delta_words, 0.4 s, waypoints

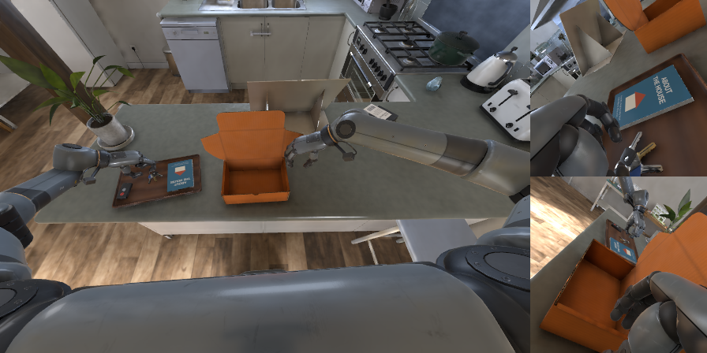R 121 510 383, -8 100 1, -99 -8 14, 35, tips 17 21 123, 26 73 125, 6 73 125, -15 74 121. L -494 611 415, 12 99 8, -81 14 -57, 15, tips 17 -24 109, 26 -68 109, 6 -44 75, -13 -40 67. Base. Head -4 57. Camera 651, 0 84 54, 100 0 0

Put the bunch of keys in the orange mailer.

R right 0 open 1t500499500i500500500m500500500r500500499 L down 3 near 1 tipaway 1 tipright 2 open 14t500509499i500491500m500500501r500500500 B500500500
